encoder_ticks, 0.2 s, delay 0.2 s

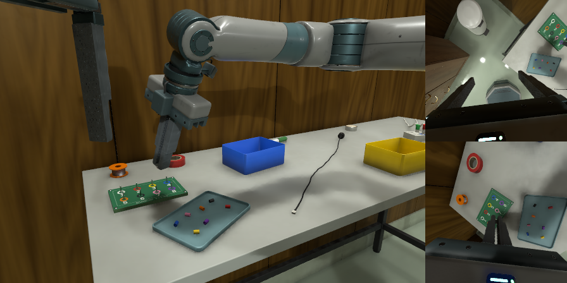R joints 92 39 -89 86 71 -83 160, 776 -291 92, 36 -12 -92, -85 36 -38, 6. L joints 93 4 -62 60 77 -116 53, 713 17 219, 0 0 -100, 0 -100 0, 128. Torso joints 571. Camera 504 182 287, 31 -91 -28, -95 -31 -2
3095,2489,1037,3024,2851,1103,3872,6,3102,2099,1346,2731,2925,731,2654,128,571

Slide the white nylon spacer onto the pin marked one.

3057,2498,1084,2927,2905,1206,3943,5,3103,2099,1346,2730,2925,730,2653,128,570
